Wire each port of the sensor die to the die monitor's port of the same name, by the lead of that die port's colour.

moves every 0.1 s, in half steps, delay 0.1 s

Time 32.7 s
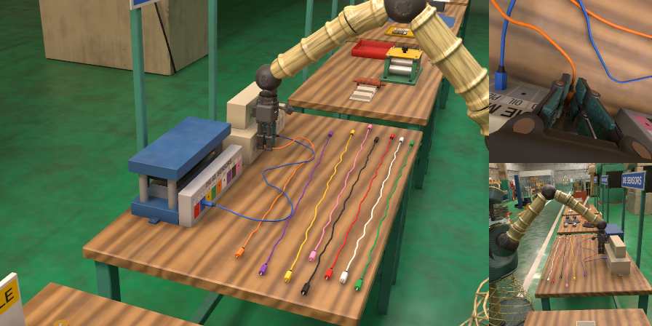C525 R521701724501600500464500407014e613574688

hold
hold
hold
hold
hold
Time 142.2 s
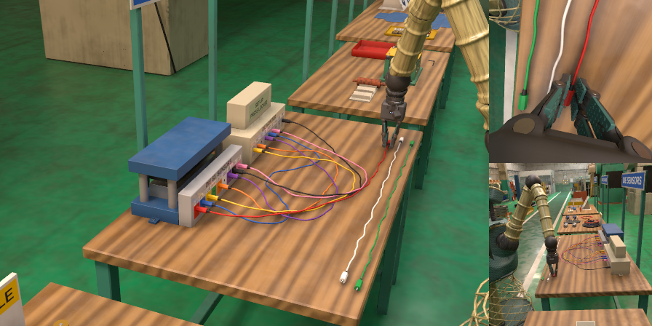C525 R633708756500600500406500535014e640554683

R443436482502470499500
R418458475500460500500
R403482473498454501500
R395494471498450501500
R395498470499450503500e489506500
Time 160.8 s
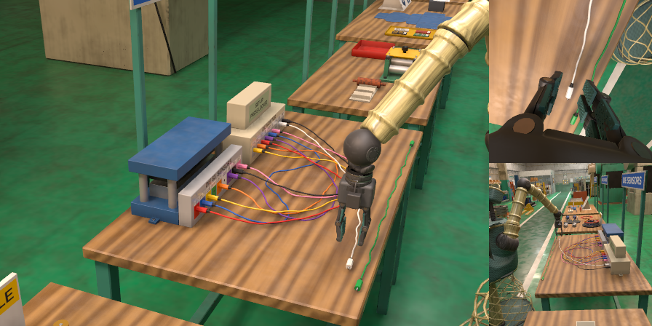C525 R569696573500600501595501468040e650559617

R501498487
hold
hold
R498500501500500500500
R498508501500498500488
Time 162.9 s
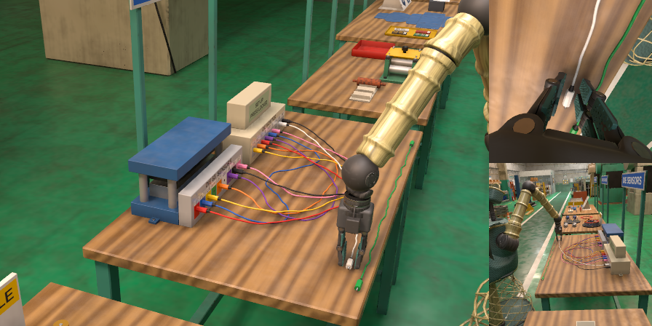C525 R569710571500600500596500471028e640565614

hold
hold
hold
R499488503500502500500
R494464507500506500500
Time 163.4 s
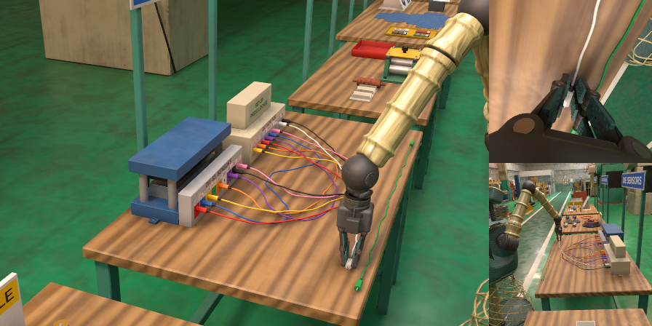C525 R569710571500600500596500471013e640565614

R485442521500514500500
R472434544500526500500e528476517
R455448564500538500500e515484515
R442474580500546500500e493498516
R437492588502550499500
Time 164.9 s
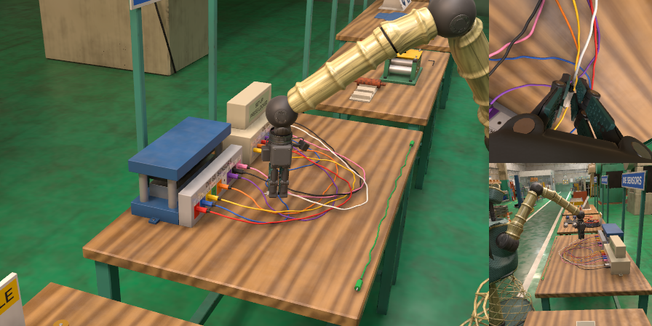C525 R524695632500600500504499400013e626569626

R433500590500550500500
R432510582501542502500
R430524567501530502500
R437528547503520501500
R455526527
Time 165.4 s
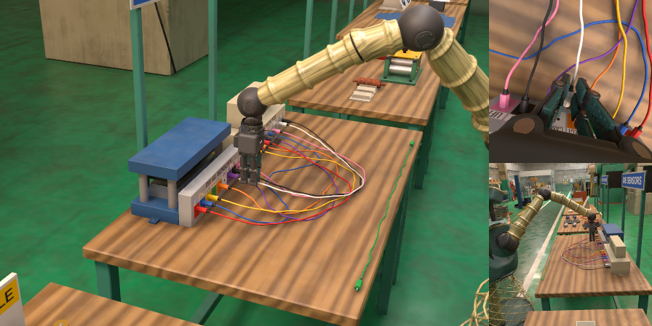C525 R505698654501600500465500406013e610580634

R476516510
R492504501
hold
hold
hold
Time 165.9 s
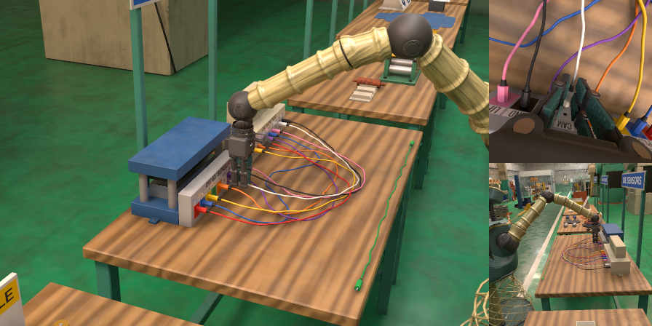C525 R500701656500600501464500407013e604586635

R492500497e494508496
R484498498e490514496
R481498501
R484498504
R485500506
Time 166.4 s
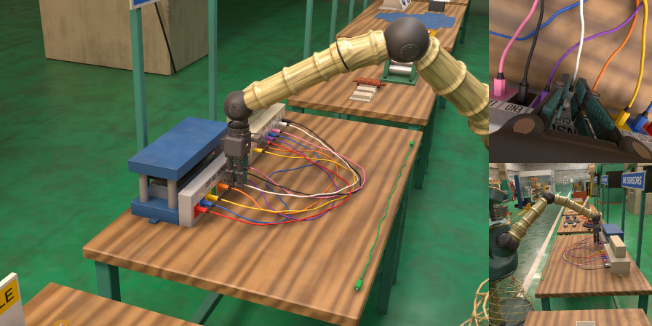C525 R497701656500600501464501407013e603588635

R483500507
R481500508
R481500508
R487500505499500503500
hold
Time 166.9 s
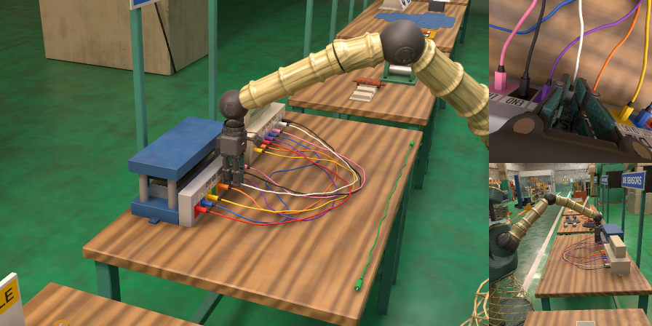C525 R494701657501600500464501407013e600591637

R494502500
R499502498
R501500497
hold
R502500499
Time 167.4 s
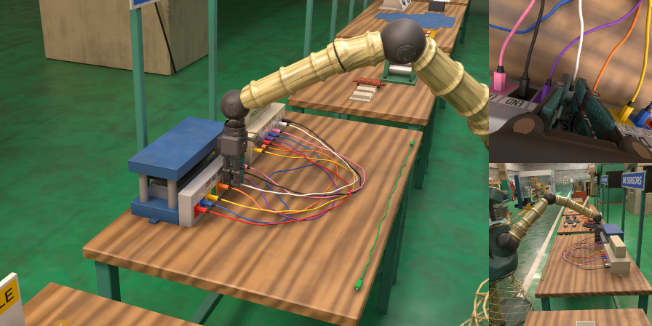C525 R494701657500600500464500407013e601590637

hold
hold
R501500497500500500512
hold
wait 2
R506488498
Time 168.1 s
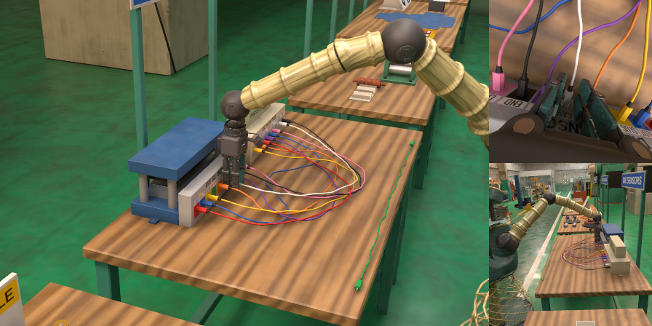C525 R495701657500600500464500407026e601589636

R512468493500498500500
R525454470500490500500
R538456439500478500500
R546468412502470499500
R554482400502464499500e550466454
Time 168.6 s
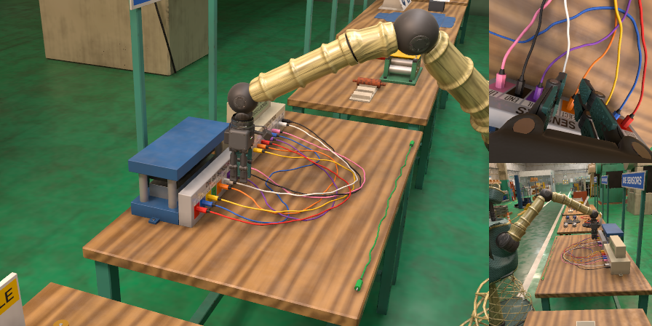C525 R501692648499600500475500403026e607583634

R560494398500460500514e549468456
R563500401499458498500e548470463
R567502404499460498500
R568506403499460498500
R569504405500460500500
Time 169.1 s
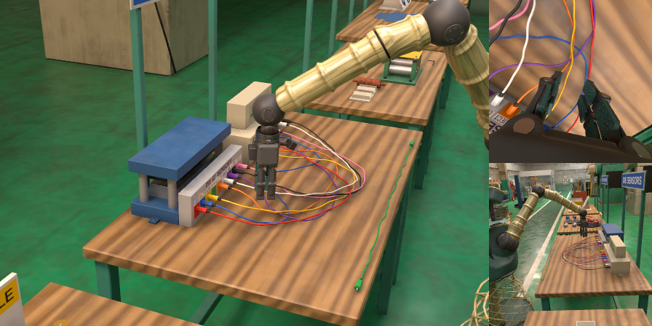C525 R518692621500600500513500401040e622574623

R570504407500460500500
R569504405499458498500e545482473
R569504405499460498500
R568506403499460498500
R567504406499460498500e525480507
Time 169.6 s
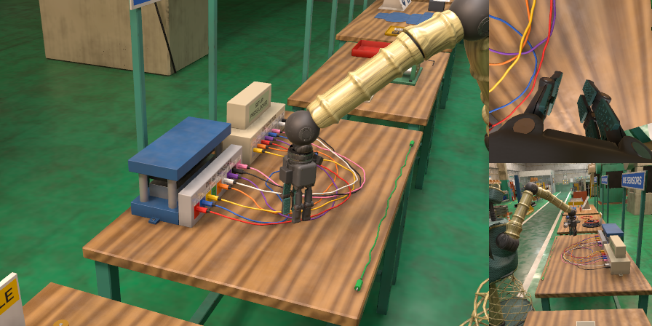C525 R538693594500600501550501413040e635568615

R569504405500460500500e521482509
R568506407498460501500e517486506
R570506402499460498500e510490509
R567504404499460498500
R564504409499462498500e504498500
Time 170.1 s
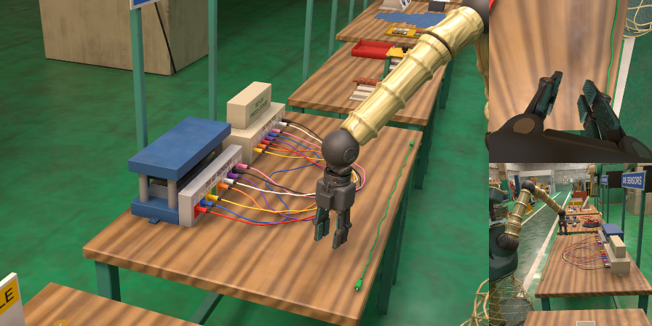C525 R557695568500600501579501439040e641564614

R561504417497466499500e496500506
R550504432497472499500e498502501
R533504454499480498500e500502494
R519502473499488498500e500502496
R508500488
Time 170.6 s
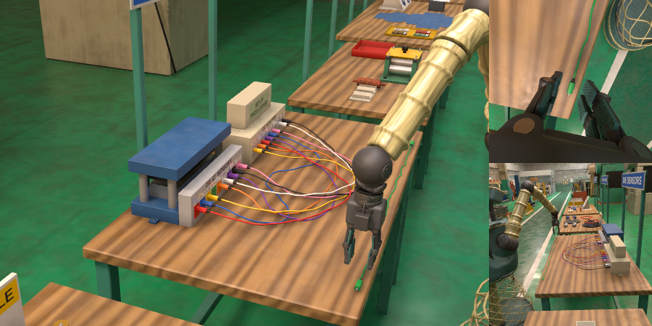C525 R571696550500600501593500462040e643564613

hold
hold
hold
R500518500500500500488
R500536500
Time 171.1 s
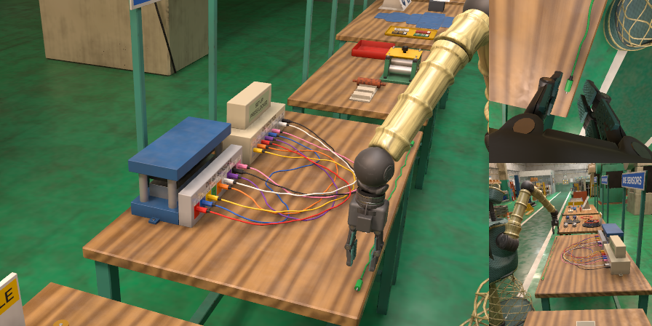C525 R571696549500600500593500463040e643564612

R498552501500498500500
R498556501
R500548500
R502530499
R502514499
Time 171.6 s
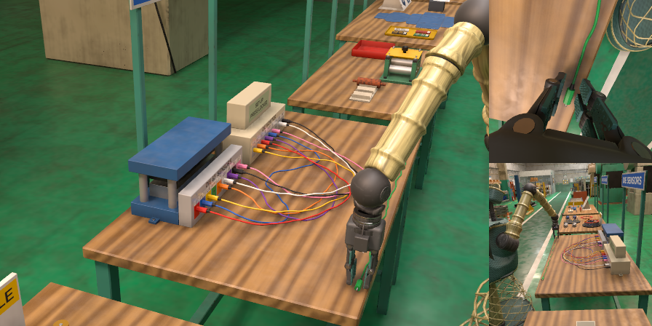C525 R571709549501600500593499464028e637570609

hold
hold
R500498500501500502472
hold
R500500500500500500500
R500500500
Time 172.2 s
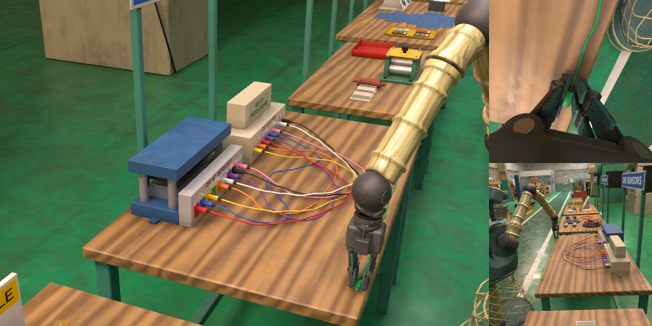C525 R571710549500600500593501464014e638570608

R500496500
R499476503500506500500
R496450506500514500500
R492420512500526500500e517468541
R487404521500534500500
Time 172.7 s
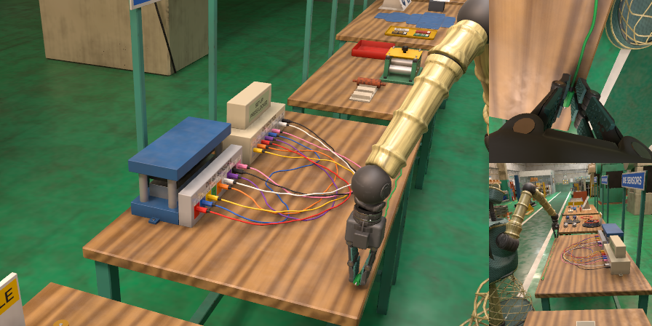C525 R571705549500600500591500459013e640568609

R469418541499538498500
R454446558499542498500
R437478578500544500500
R429500590500542500500
R426510595500542500500
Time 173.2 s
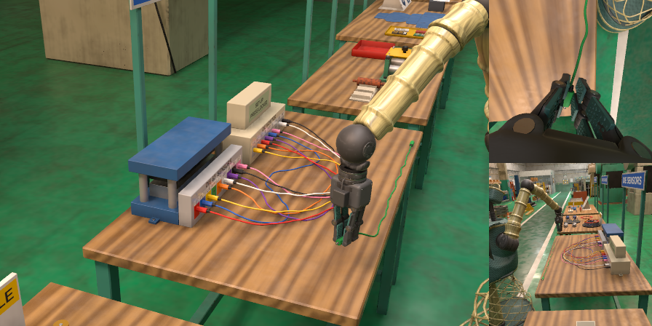C525 R560687562500600500570500428013e643561619

R426510595503542501500
R427510592503542501500
R426510593501542502500
R426510595500542500500
R427510597500542500500
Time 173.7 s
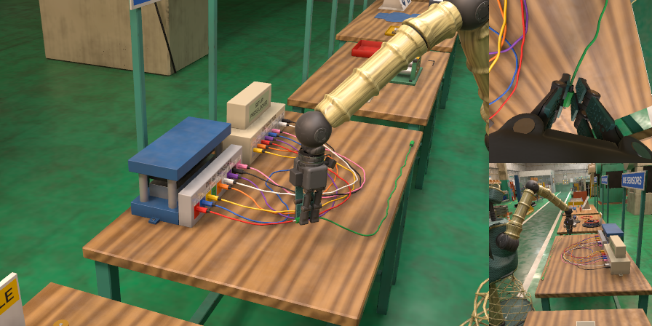C525 R540690588500600500536500407013e633565625

R427510592501542502500
R426510593503542501500
R427510592503542501500
R427510592501542502500
R426510593501540502500
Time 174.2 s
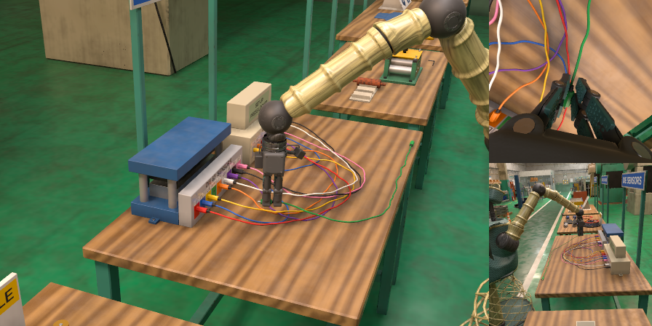C525 R519693614501600500496500400013e620572631

R424514589500538500500
R423526575501530502500
R428532557501520502500
R447528535501510502500
R466522518
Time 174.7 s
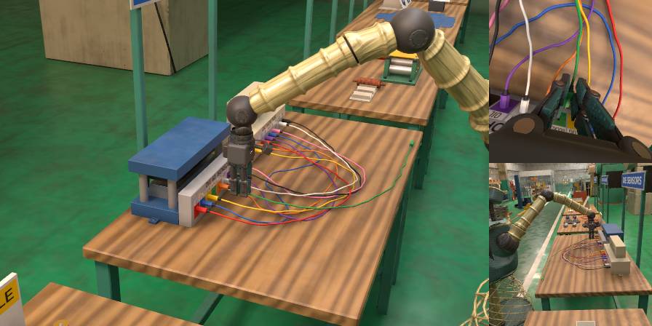C525 R498698636501600500465500406013e605584639

R485512506
hold
hold
R501498497
hold
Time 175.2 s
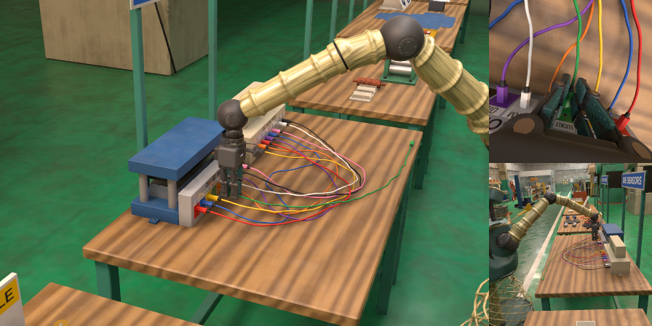C525 R493701639500600500464500407013e601588640

R495498498
R488498496
R484498498
R482500503
R483498507
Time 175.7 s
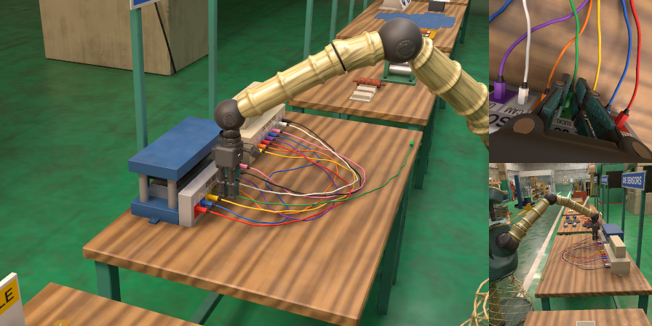C525 R491701638500600500464500407013e599590640

R483498507
R481498508
R479500506
R481500506
R486500503
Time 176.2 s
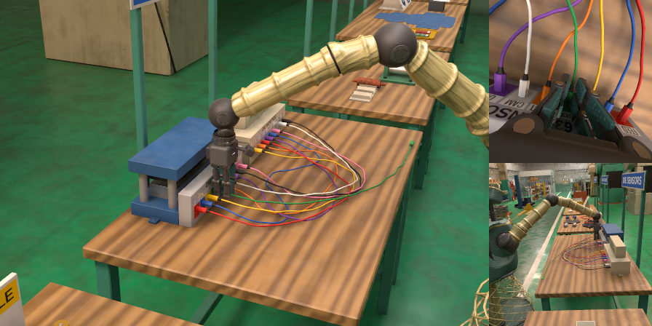C525 R487701640501600500464501407013e596594642

R490500502
R497500499
R502500499
hold
R501500497
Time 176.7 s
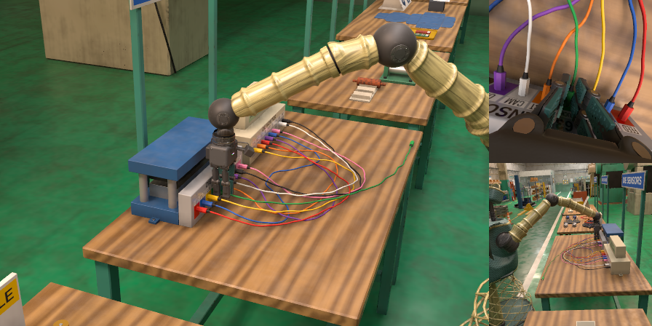C525 R487701640500600500464500407013e597593642

hold
hold
R501500497500500500512
hold
hold
hold
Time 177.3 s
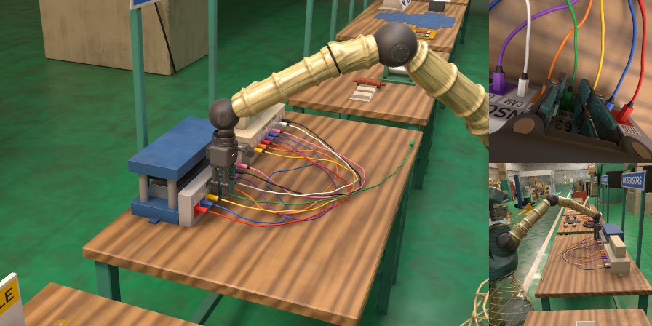C525 R487701639500600500464500407026e597593641

R506486500e508490493
R519466499500502500500
R543452506500512500500
R576454521500524500500
R598468540500532500500
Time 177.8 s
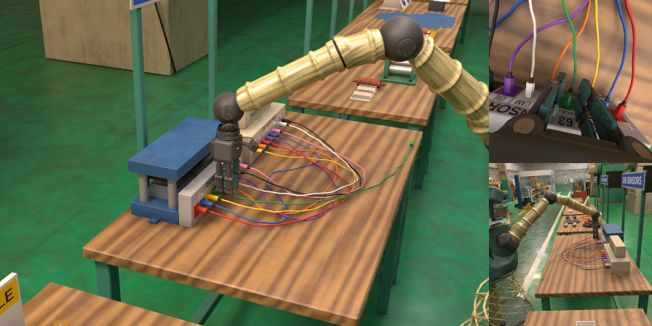C525 R492696640500600500460500408026e602587640

R608484553500534500500
R608494564499534498514
R607500573499532498500
R605502578501530497500
R605502578501528497500
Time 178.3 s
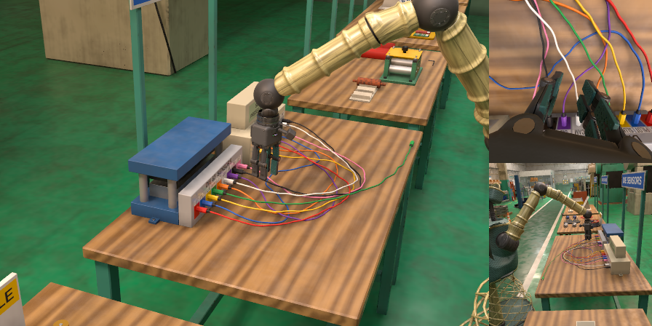C525 R520691655499600499434499425040e621567641

R606504575501528497500e556462510
R605504578501526497500e553466509
R605502578502526499500
R603502579500528500500
R605502578499528498500
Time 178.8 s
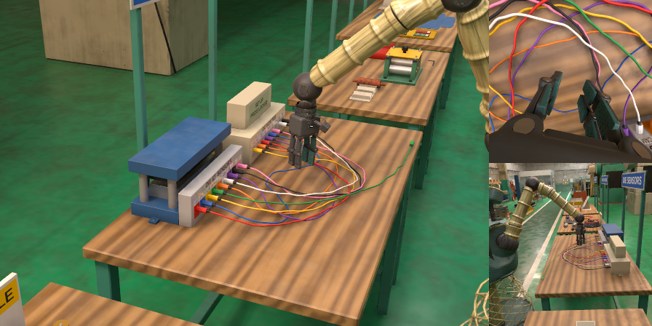C525 R549692677499600500417499444040e637556646

R605504578501528497500
R605504578501528497500
R605504578501528497500
R606504580501528497500
R605502578501526497500
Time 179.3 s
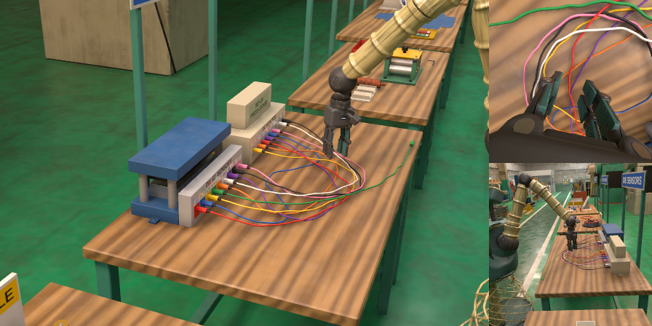C525 R578693699499600499405499469040e650549654

R605502578502526499500e520492501
R605504578502528499500e491504467
R602504575501528497500e471514456
R603504577501528497500e462520466
R604502581501528497500e467516492
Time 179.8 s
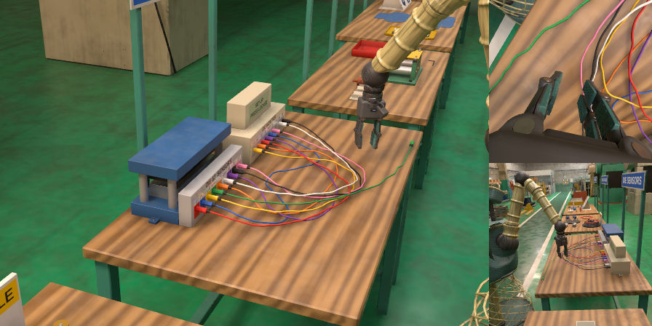C525 R607694720499600499400499494040e654547654

R605502582503528497500e466512512
R605504578503526497500e466510527
R605504578501526497500e461514537
R601502578502526499500e473512550
R597504573503524497500e470514553
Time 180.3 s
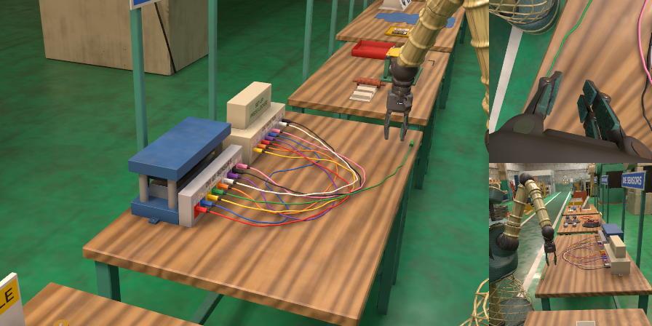C525 R635694742499600499402499520040e647550660

R578502559503520497500e462518544
R556500542501516497500e471514534
R532500526
R513500512501502497500
hold
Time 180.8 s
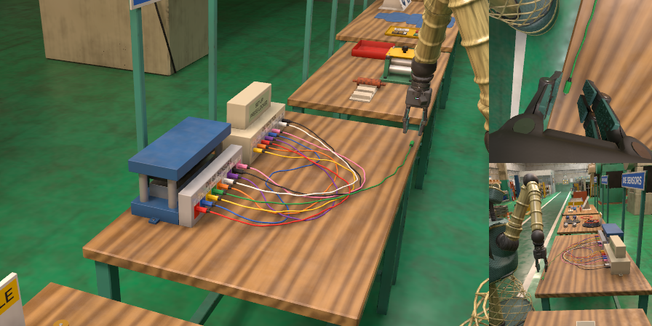C525 R653695756499600499407500536040e642552672

R499498498502500499500
hold
hold
R500516500500500500488
R498536501
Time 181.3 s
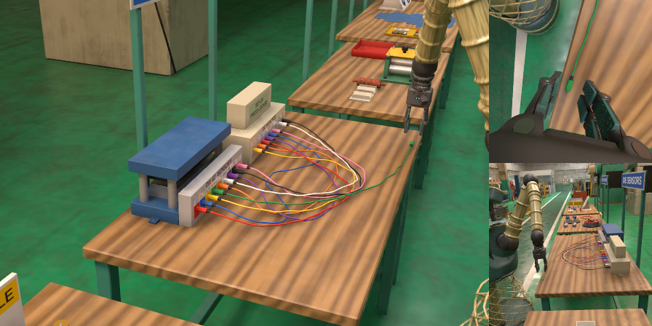C525 R654695756500600500407500536040e642552672

R501552502
R500556500e482516551
R499546498e471520535
R499530498e477516522
R502512499
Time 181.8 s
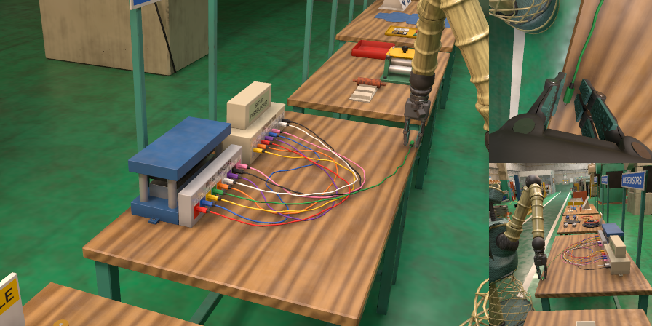C525 R653708756500600500407500536028e638555684

hold
hold
hold
R500500500500500500472
hold
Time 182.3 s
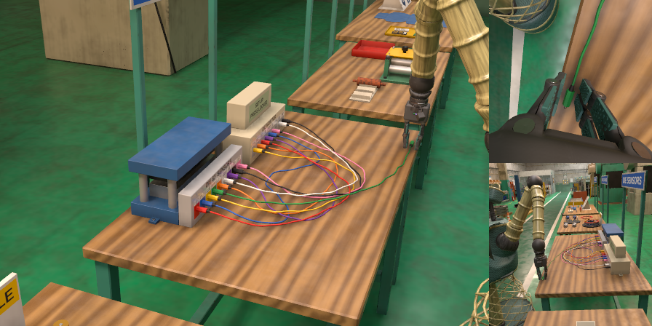C525 R654709756500600500407500536028e637556685

hold
hold
R499496498502498499500
R496476500502496499500
R485452500500492500500
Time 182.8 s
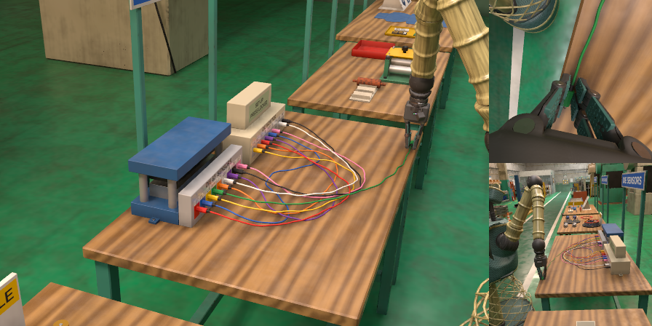C525 R653709756500600500406500535013e637556685

R461438501500480500500
R437436504500470500500
R412458508500460500500
R396484510498454501500e491504489
R390496510498452501500
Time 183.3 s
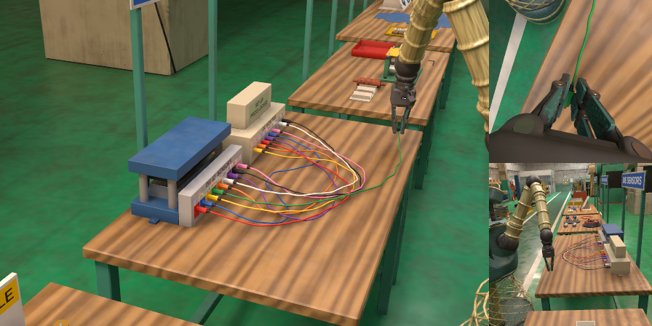C525 R637695757501600500400501509013e637555670

R387498509501450502500
R388498507501450502500
R389498509499450503500
R387500509499450503500e487508527
R387498509501450502500e483512526
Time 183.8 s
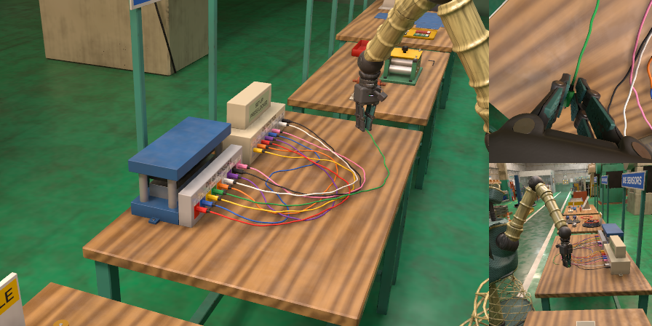C525 R606695760501600500407501462013e633557672

R389498509501452502500e482514531
R389498509499450503500e482516535
R390500510499450503500e479518539
R390500510501452502500e478520541
R387500509502452504500e474526543
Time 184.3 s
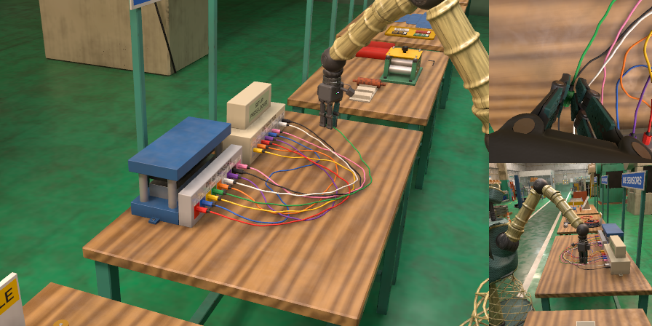C525 R575694762501600500435501424013e626562680

R388504511500454504500e471532544
R396516516499464503500
R411528519501476502500
R436528518501488502500
R462522513501496502500
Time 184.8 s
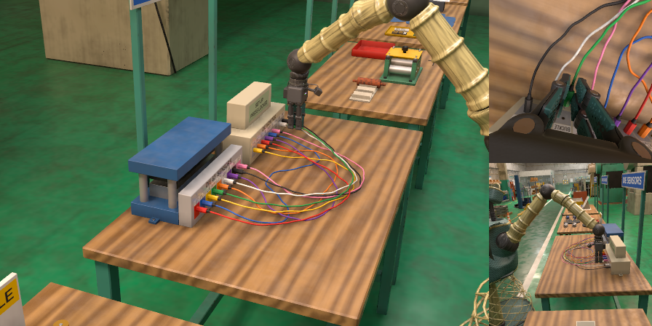C525 R547698766501600500463500407013e616573691

R485510506
hold
hold
hold
R491500499
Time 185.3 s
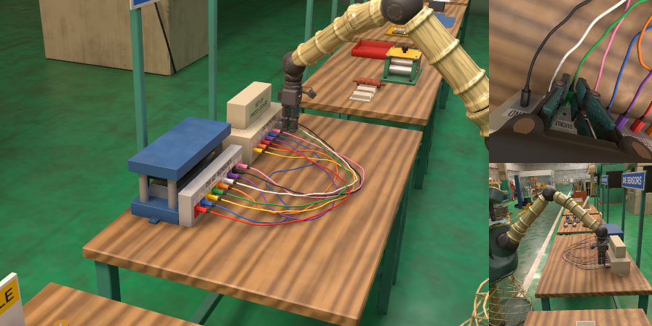C525 R544701767500600500464500407013e613576694

R482500499
R481500501500498500500
R484498504
R485498506
R483498505
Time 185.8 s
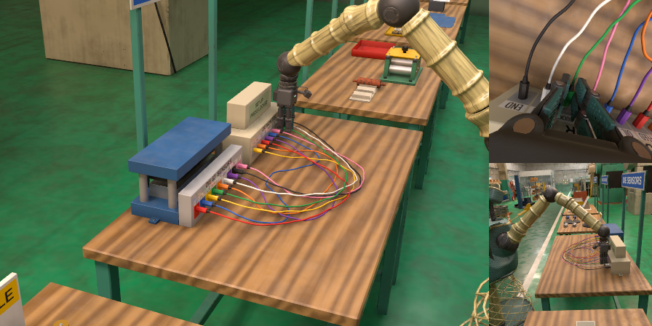C525 R540701768501600500465500406013e611578694

R481498506
R480500508
hold
R489500505
R494500502
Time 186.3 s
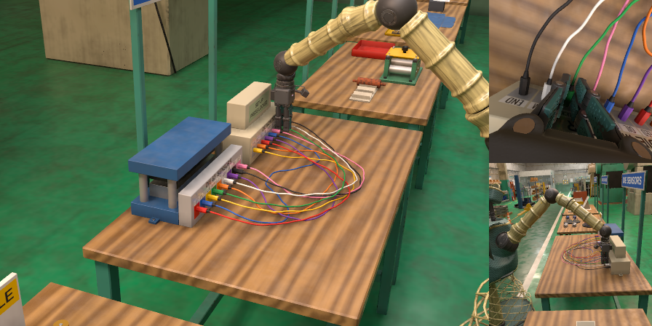C525 R538701769502600499465500406013e609580696

R500500500
R502500499
R504498498
hold
hold
R501498497500500500512
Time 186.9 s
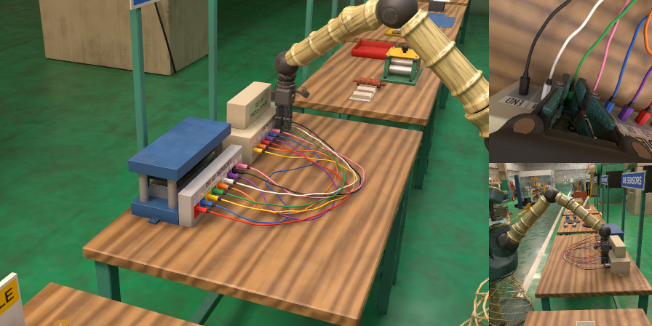C525 R538701769500600500465500406013e610579695

hold
hold
hold
R506488498
R513472495
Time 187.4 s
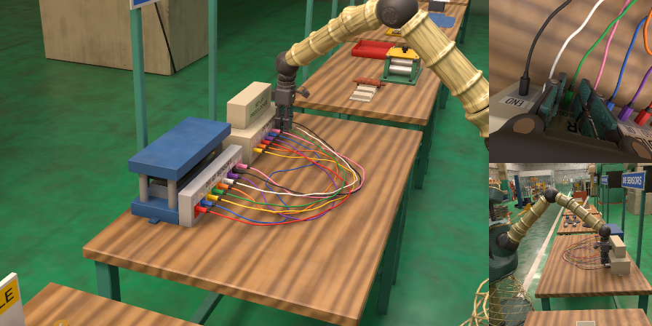C525 R538701769500600500465500406026e610579695

R527450487
R547432479e542452466
R567424473e556440458
R578424468e566438456
R586428467500500500540e572438453
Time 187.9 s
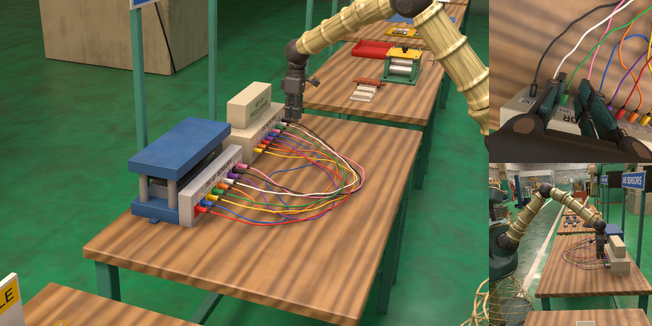C525 R548687765500600500465500406026e620568688

R587432464499500498540
R581436465499500498540
R574442470499500498540
R559454476499500498540e545474456
R541468483499500498532e512490450
